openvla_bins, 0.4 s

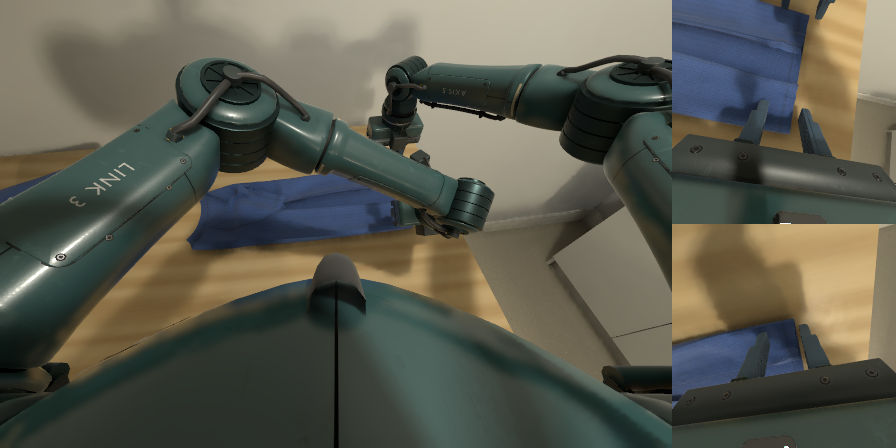R 126 -158 644, -1 51 86, 99 -13 9, 40. L 151 -28 549, -9 -2 100, 99 -12 9, 40. Base. Head 0 54. Camera 475, 0 -58 -81

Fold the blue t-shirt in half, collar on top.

130 137 137 126 118 135 93 132 134 138 126 118 134 93 128 128 128 128 128
